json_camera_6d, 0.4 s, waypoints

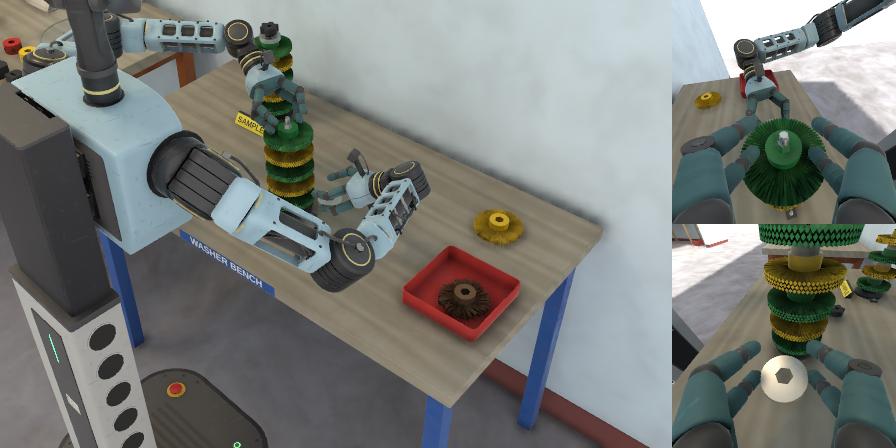R -16 -70 1805, -76 7 65, 50 -57 65, 47, tips 19 -32 131, 19 31 131, -19 33 132, -19 -33 132. L -108 -228 1784, 49 84 -25, -84 37 -41, 56, tips 19 36 131, 19 -36 131, -19 -35 131, -19 36 131. Base. Camera 1244, 0 -75 -66
{"right": {"position": [-0.016, -0.070, 1.805], "rotation": [-0.416, -0.818, -0.398, 0.505, -0.572, 0.647], "gripper": 0.047, "thumb": [0.019, -0.032, 0.131], "index": [0.019, 0.031, 0.131], "middle": [-0.019, 0.033, 0.132], "ring": [-0.019, -0.033, 0.132]}, "left": {"position": [-0.108, -0.228, 1.784], "rotation": [0.251, -0.405, -0.879, -0.835, 0.369, -0.408], "gripper": 0.056, "thumb": [0.019, 0.036, 0.131], "index": [0.019, -0.036, 0.131], "middle": [-0.019, -0.035, 0.131], "ring": [-0.019, 0.036, 0.131]}, "base": [0.000, 0.000, 0.000]}

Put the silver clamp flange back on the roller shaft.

{"right": {"position": [-0.016, -0.167, 1.734], "rotation": [-0.415, -0.815, -0.404, 0.492, -0.574, 0.655], "gripper": 0.049, "thumb": [0.019, -0.033, 0.131], "index": [0.019, 0.032, 0.131], "middle": [-0.019, 0.030, 0.131], "ring": [-0.019, -0.029, 0.131]}, "left": {"position": [-0.148, -0.289, 1.824], "rotation": [0.253, -0.409, -0.877, -0.839, 0.358, -0.409], "gripper": 0.047, "thumb": [0.019, 0.031, 0.131], "index": [0.019, -0.031, 0.131], "middle": [-0.019, -0.030, 0.131], "ring": [-0.019, 0.031, 0.131]}, "base": [0.000, 0.000, 0.000]}
